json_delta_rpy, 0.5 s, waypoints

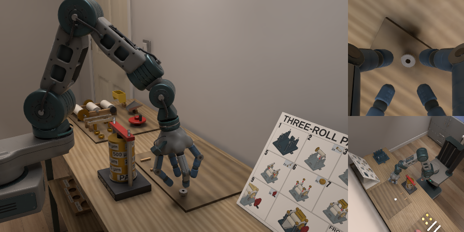R 534 -171 71, 18 -13 -98, 21 97 -9, 53, tips 0 -36 157, 37 0 157, 0 36 157, -37 0 157. Base. Camera 77 -904 562, 48 82 -33, 87 -50 1

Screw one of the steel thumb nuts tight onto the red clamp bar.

{"arm": {"position": {"x": 4.8, "y": -3.8, "z": -41.6}, "rotation": {"roll": 7.5, "pitch": 10.0, "yaw": 0.7}, "grip": 0.25, "thumb": {"thumb_x": 0.0, "thumb_y": 7.5, "thumb_z": 0.0}, "index": {"index_x": -7.2, "index_y": 0.0, "index_z": 0.0}, "middle": {"middle_x": 0.0, "middle_y": -7.2, "middle_z": 0.0}, "ring": {"ring_x": 5.9, "ring_y": 0.0, "ring_z": 0.0}}, "base": {"forward": 0.2, "left": 0.0, "turn_left": 0.0}}
